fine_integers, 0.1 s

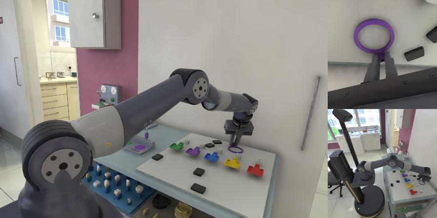R 773 -180 27, 35 20 -91, -49 87 0, 13. Base. Camera -121 -366 383, 81 53 -24, 55 -83 4
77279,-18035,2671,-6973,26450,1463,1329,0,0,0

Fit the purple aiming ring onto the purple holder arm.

77279,-18037,3070,-6967,26439,1456,20,0,1,0
